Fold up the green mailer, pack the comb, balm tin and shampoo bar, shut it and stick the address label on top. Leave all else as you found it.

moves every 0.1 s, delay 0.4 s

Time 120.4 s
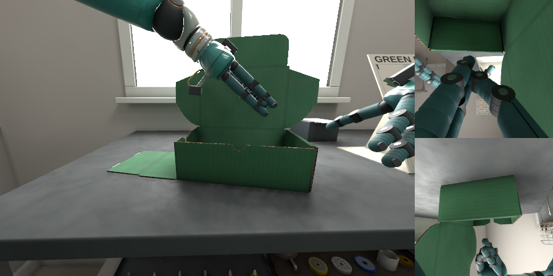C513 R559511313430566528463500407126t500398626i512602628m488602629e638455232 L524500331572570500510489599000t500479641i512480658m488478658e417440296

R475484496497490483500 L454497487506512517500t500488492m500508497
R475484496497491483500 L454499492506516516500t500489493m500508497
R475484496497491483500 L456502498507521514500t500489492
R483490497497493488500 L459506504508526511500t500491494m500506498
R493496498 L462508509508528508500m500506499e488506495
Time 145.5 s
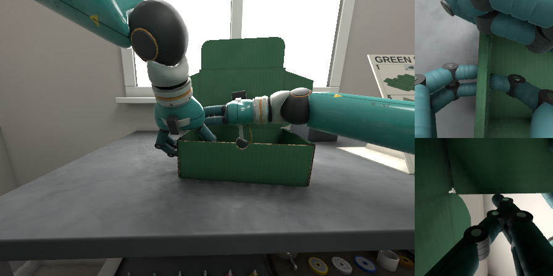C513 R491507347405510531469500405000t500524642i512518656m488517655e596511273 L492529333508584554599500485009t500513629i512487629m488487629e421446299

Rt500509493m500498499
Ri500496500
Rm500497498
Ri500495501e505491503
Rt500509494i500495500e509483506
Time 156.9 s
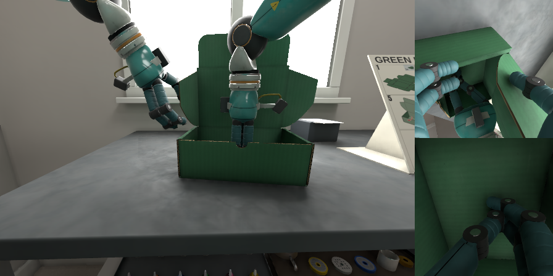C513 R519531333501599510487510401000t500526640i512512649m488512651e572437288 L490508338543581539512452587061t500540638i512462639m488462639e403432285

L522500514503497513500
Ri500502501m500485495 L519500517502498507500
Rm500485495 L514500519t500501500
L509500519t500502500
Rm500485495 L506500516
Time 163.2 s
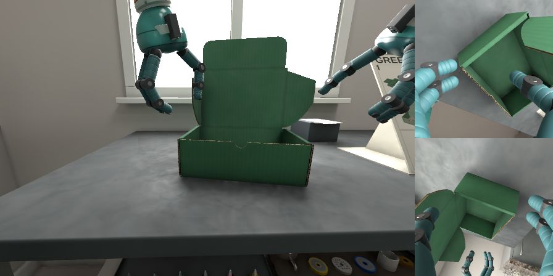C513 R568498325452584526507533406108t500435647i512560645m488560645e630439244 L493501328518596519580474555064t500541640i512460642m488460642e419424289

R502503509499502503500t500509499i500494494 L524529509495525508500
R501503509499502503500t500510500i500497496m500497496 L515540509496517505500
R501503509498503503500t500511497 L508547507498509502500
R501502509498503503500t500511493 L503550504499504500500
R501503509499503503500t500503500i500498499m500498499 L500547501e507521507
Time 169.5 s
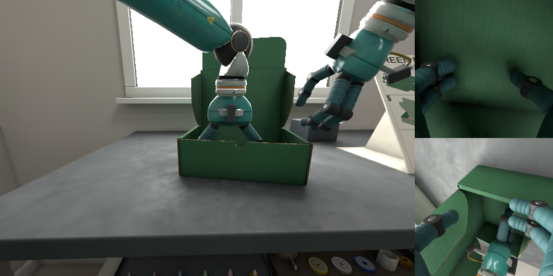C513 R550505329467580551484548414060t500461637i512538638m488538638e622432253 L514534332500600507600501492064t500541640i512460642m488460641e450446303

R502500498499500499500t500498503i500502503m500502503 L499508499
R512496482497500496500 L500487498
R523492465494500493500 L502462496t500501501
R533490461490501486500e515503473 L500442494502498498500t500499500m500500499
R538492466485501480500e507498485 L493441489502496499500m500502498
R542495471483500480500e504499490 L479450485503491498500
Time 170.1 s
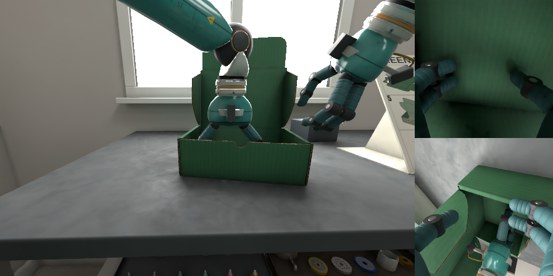C513 R552505327469581550485548413063t500460638i512539640m488539639e624432249 L514534331500600506600501492065t500542640i512460642m488460642e450445302

R545497473483501484500e507505488 L466460481504488498500
R548500472486503490500e512511479 L455472479503488498500m500500499
R550501470488504495500 L449481478501490499500
R550503470490504499500 L445488479499492500500e448489477
R550504471491505501500 L443492481498493500500e447494474
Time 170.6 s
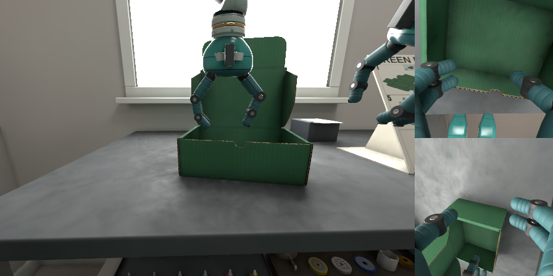C513 R572501308495595531495531405064t500459640i512540641m488540641e630434238 L508506326502599511600498502065t500541640i512460642m488460642e436427294

R550504471491505501500 L443494482498493500500e447501472
R549503470491505501500 L443494481498493500500e448507470
R549503470492505501500 L443494481498494500500e450510466
R546503473492505501500 L443493481498494500500e451517464
R529503483 L443494481498493501500e452525463
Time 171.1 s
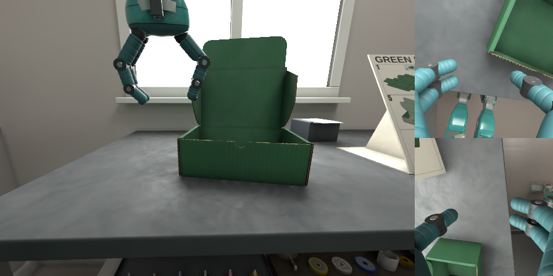C513 R599502293501599512489512401064t500459640i512540641m488540641e638445219 L479497315503599513598495518064t500541640i512460642m488460641e407422281

R510501495498501499500 L442494482498493501500
R501500500 L442494482498494501500
L443493481498494500500
L443493481498494500500
L447493482498494501500
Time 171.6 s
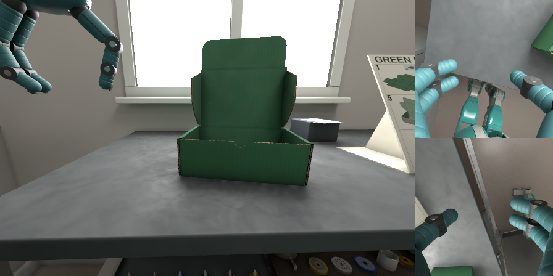C513 R620503280499600501482501402064t500459640i512540641m488540641e639452207 L449494304502599511595495531064t500541640i512460642m488460641e379433260

L466496489
L488499497
hold
hold
hold
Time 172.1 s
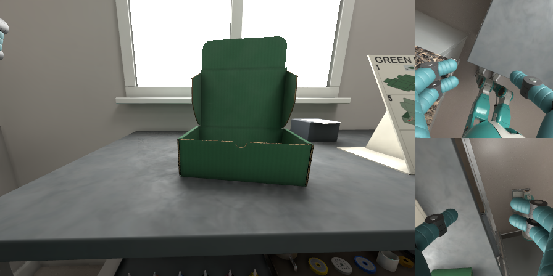C513 R620503280500600500482500402064t500459640i512540641m488540641e639452207 L420490294502600509591495541064t500541640i512460642m488460641e366447237

hold
R500500499
R500500499
hold
hold
B500499500
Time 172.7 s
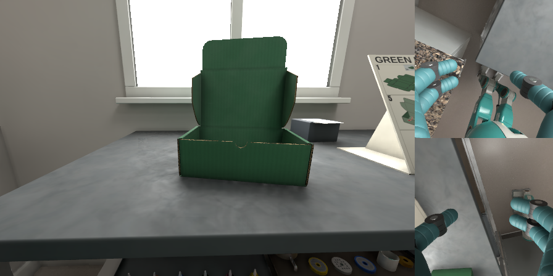C513 R620503280500600500482500402064t500459640i512540641m488540641e639452207 L418490294501600509591496541064t500541640i512460642m488460641e366447237

B501497500
B501494501
B502491502
B503488502
B503484503
B503481503
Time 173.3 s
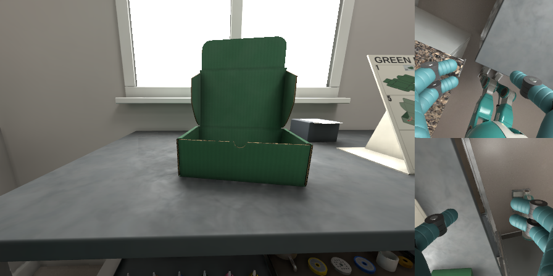C513 R620503280500600500482500402064t500459640i512540641m488540641e639452207 L418490294501600508591496541064t500541640i512460642m488460641e367447237

B504479504
B505477504
B506474504
B506472505
B507470505
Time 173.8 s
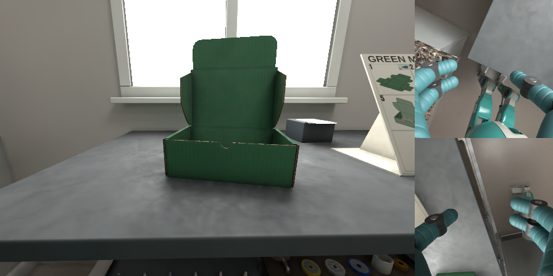C513 R620503280500600500482500402064t500459640i512540641m488540641e639452207 L418490294501600509591496541064t500541640i512460642m488460641e366447237

B507468505
B507466506
B507465507
B508463506
B508462506
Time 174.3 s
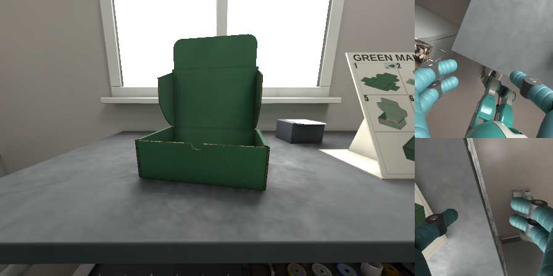C513 R620503280500600500482500402064t500459640i512540641m488540641e639452207 L418490294501600508591496541064t500541640i512460642m488460641e366447237

B508462507
B508462507
B508461507
B509461506
B509461506
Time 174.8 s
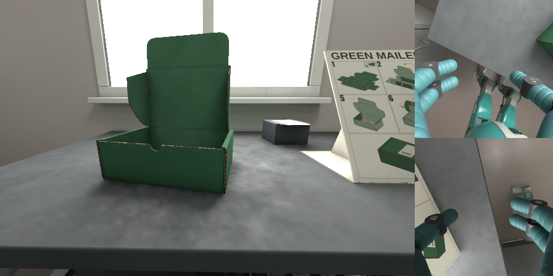C513 R620503280500600500482500402064t500459640i512540641m488540641e639452207 L418490294501600508591496541064t500541640i512460642m488460641e366447237

B508462507
B508463507
B508464506
B507465506
B507466506
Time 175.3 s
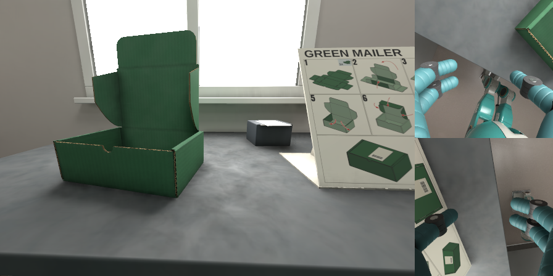C513 R620503280500600500482500402064t500459640i512540641m488540641e639452207 L418490294501600508591496541064t500541640i512460642m488460641e366447237

B507468505
B506470505
B506473505
B505475505
B505477504
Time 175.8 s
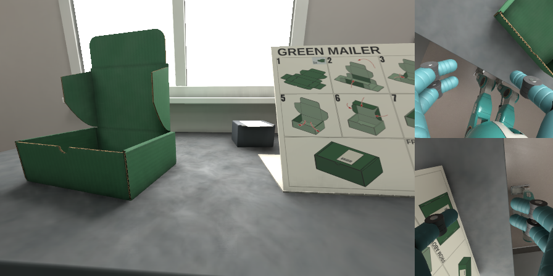C513 R620503280500600500482500402064t500459640i512540641m488540641e639452207 L418490294501600508591496541064t500541640i512460642m488460641e366447237

B504480503
B504483503
B503485503
B502488502
B502491501
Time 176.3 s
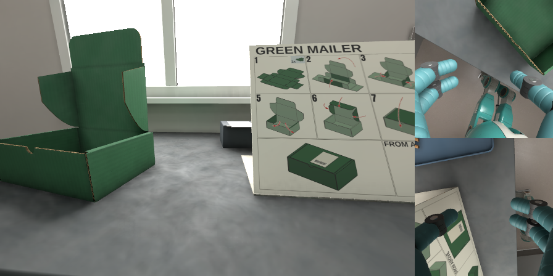C513 R620503280500600500482500402064t500459640i512540641m488540641e639452207 L418490294501600508591496541064t500541640i512460642m488460641e366447237

B501495501
hold
hold
hold
R500500500
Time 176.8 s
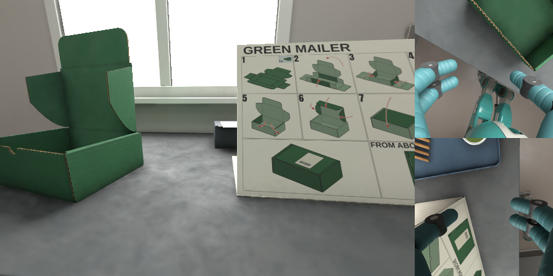C513 R620503280500600500482500402064t500459640i512540641m488540641e639452207 L418490294500600508591496541064t500541640i512460642m488460641e366447237

hold
hold
hold
R524500506500504500500
R548500513500508500500
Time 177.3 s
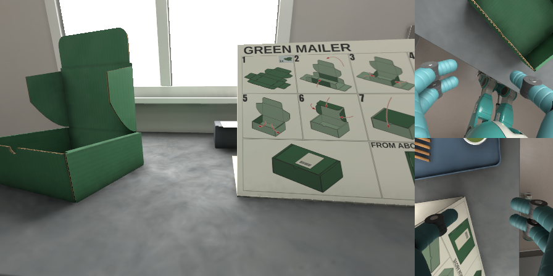C513 R620503280500600500482500402064t500459640i512540641m488540641e639452207 L418490294501600508591496541064t500541640i512460642m488460641e366447237

R556501515500510500500
R556501515500510499500
R556500514500510499500
R556500514500510499500
R556500515500510499500
R553499514500510499500
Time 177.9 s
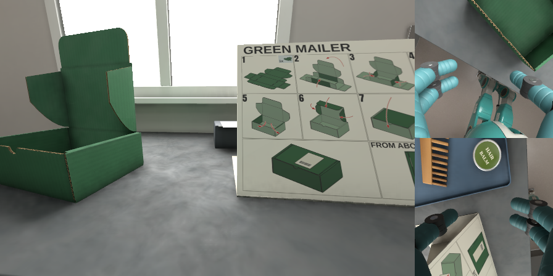C513 R639503286499600500471500404064t500459640i512540641m488540641e639449211 L418490294501600508591496541064t500541640i512460642m488460641e366447237

R533499509500506498500
R512500503
hold
hold
R491516507500501500500
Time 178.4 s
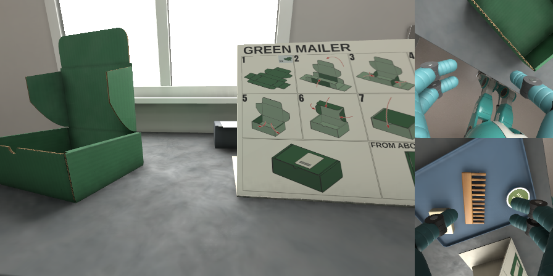C513 R667503294499600500454499411064t500459640i512540641m488540641e637444226 L418490294501600508591496541064t500541640i512460642m488460641e366447237

R481531514500503500500
R478537517500503500500
R479536516501502500500
R484539512500502500500
R488540509500502500500
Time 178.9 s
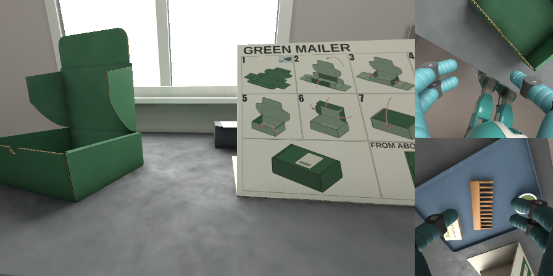C513 R666508296500600500453500412064t500459640i512540641m488540641e637445228 L418490294501600509591496541064t500541640i512460642m488460641e366447237

R494534505
R498524501t500502498i500496495m500496495
R500513499t500509492i500488489m500488489
R500505500t500512490i500488490m500488490
R500503500i500490494m500489494
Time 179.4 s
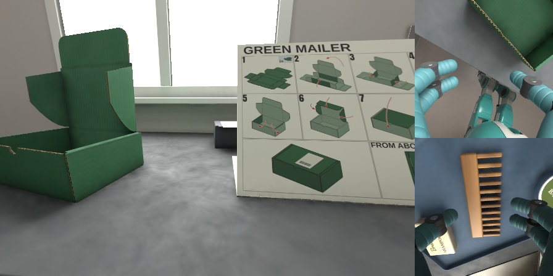C513 R657529303500600499449499414064t500459640i512540641m488540641e636448235 L418490294501600508591496541064t500541640i512460642m488460641e366447237

R500503500t500504497m500499500
Rt500498505i500502500m500502500
R501503500t500496508i500501500m500501500
Rt500498507
Rt500501502i500497498m500497498
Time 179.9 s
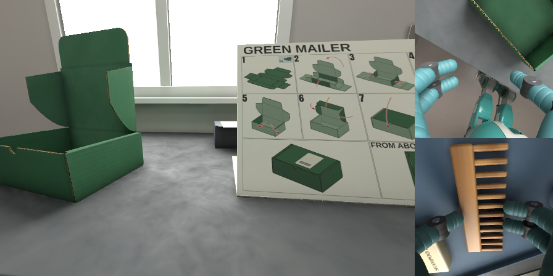C513 R656534303500600500449500414043t500469631i512529632m488529632e636449236 L418490294501600508591496541064t500541640i512460642m488460641e366447237

Rt500503497m500496498
R500503499t500504496i500496498m500495498
Rt500506494i500495499m500494499
Rm500495499
Rt500507496
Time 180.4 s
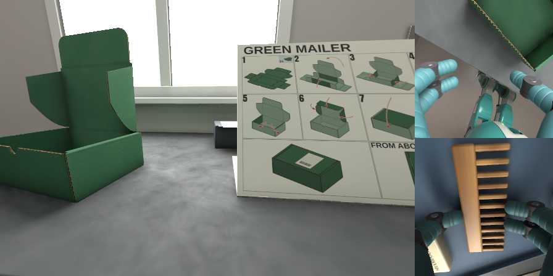C513 R657534303500600500449500414048t500466636i512531632m488531632e636449236 L418490294501600508591496541064t500541640i512460642m488460641e367447237

R500502500m500495499
R500503500i500495499
Rt500506498
hold
R500499500
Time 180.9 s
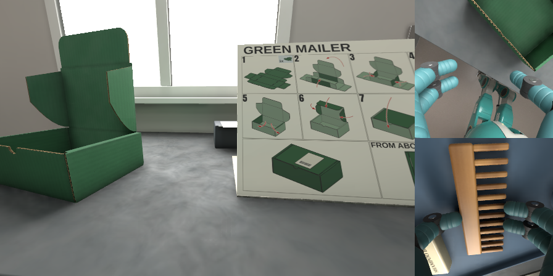C513 R657535303499600500449499414047t500466632i512530631m488530631e636449236 L418490294501600508591496541064t500541640i512460642m488460641e366447237

R500495500
R500490500
R500485500
R500477500e499491494
R500472500
R499481501
